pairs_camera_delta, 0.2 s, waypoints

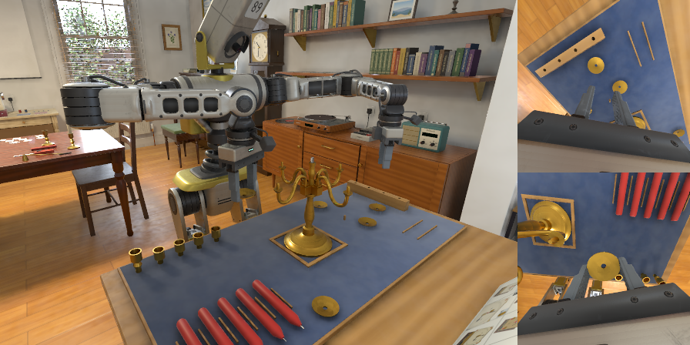R -35 45 705, 2 93 36, -57 30 -77, 53. L 397 -32 942, 1 94 35, -9 35 -93, 33. Base. Camera 1316, -1 -94 -35

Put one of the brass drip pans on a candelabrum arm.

R: position x=+33 y=-40 z=-13 rotation rx=+0.0 ry=-4.5 rz=-2.2 grip=-10 | L: position x=+0 y=+0 z=+0 | base forward=+0 left=+0 turn_left=+0.0
